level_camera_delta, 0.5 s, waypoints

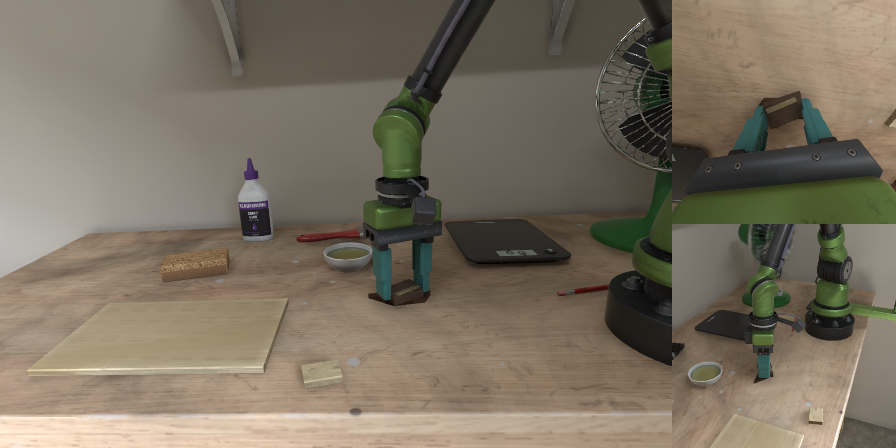R 79 259 541, -1 100 0, -95 -1 -32, 48. Camera 284, -2 29 96, 100 6 0

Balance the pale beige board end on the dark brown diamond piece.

R500489500500500500514
